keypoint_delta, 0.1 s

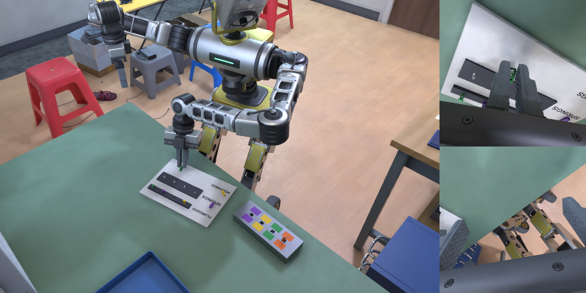R -330 622 1024, 0 100 0, -31 0 95, 110. L -130 838 820, -8 96 -26, 98 2 -22, 8. Base. Camera 879, 0 68 73, 100 1 0

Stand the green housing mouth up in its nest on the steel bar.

R500500500 L518486491488498496496495488 B500500500
